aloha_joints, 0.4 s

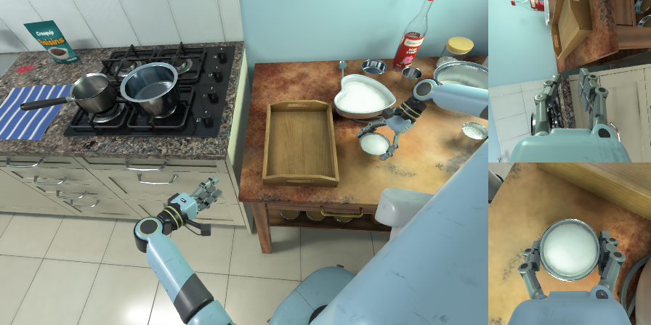R joints -16 53 84 95 -68 85, 318 -429 23, 16 59 -79, 96 -26 0, 93. L joints 17 4 75 74 -80 5, 513 66 116, 21 -92 -34, -8 33 -94, 34. Torso joints 535. Camera 118 175 792, 49 -27 -83, -63 -77 -12
[0.296, 0.078, 1.313, 1.285, -1.390, 0.096, 0.33, -0.277, 0.920, 1.468, 1.657, -1.188, 1.488, 0.89, 0.535]

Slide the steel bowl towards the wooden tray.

[0.296, 0.079, 1.312, 1.285, -1.390, 0.095, 0.33, -0.271, 0.912, 1.458, 1.648, -1.191, 1.480, 0.82, 0.535]
